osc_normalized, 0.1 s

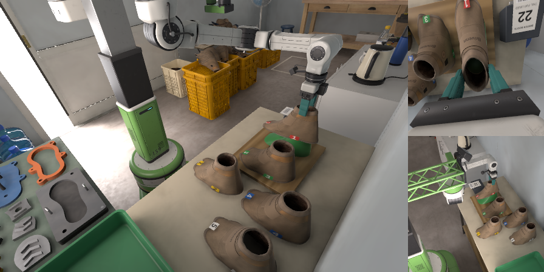R 761 297 232, -1 0 -100, -1 100 0, 53. Base. Camera 987 -451 701, -58 51 -63, 71 70 -9

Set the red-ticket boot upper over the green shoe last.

[0.001, 0.003, -0.028, 0.000, 0.000, 0.000, -0.07, 0.000, 0.000, 0.000]
